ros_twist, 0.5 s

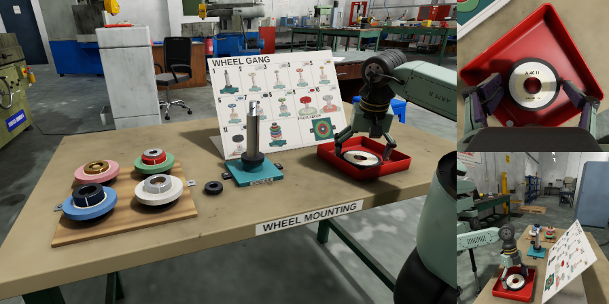R 650 -377 13, 18 -16 -97, -66 -75 0, 107. Base. Camera 188 247 359, 81 -40 -42, -45 -89 -3

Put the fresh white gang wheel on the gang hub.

twist: {linear: {x: 0.003, y: 0.017, z: 0.186}, angular: {x: -0.01, y: -0.01, z: 0.02}}
gripper: {position: 0.112}
cmd_vel: {linear: {x: 0.000, y: 0.000}, angular: {z: 0.000}}
